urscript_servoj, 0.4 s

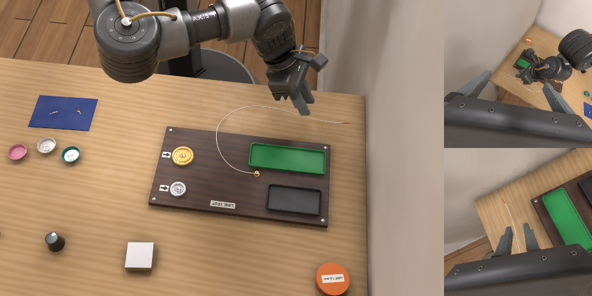R joints 76 35 -88 109 -67 -34 -48, 568 -166 64, 44 18 -88, 38 -92 0, 24. L joints 135 -2 -122 131 -37 -36 2, 472 -51 291, 62 -48 -62, -58 -81 4, 110. Torso joints 725. Camera 878 -731 887, -37 37 -85, 72 70 -1
servoj([1.3277, 0.6049, -1.5362, 1.8946, -1.1624, -0.5922, -0.8326]) # right
rq_move(200) # right
servoj([2.3529, -0.0301, -2.1355, 2.2929, -0.6450, -0.6311, 0.0401]) # left
rq_move(0) # left
set_torso([0.725])

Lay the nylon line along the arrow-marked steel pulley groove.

servoj([1.3138, 0.5425, -1.5416, 1.8214, -1.1481, -0.5899, -0.8662]) # right
